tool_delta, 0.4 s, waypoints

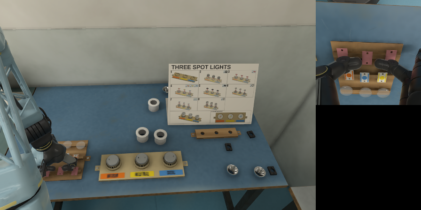R -382 844 437, 0 100 0, -100 0 -6, 26, tips 0 -26 158, 30 116 165, 0 23 160, -30 124 158. Base. Camera 873, 2 72 69, 100 -2 0

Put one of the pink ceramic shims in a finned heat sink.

R501498508500500500500t500500500i500507494m500500500r500501499 B500500500
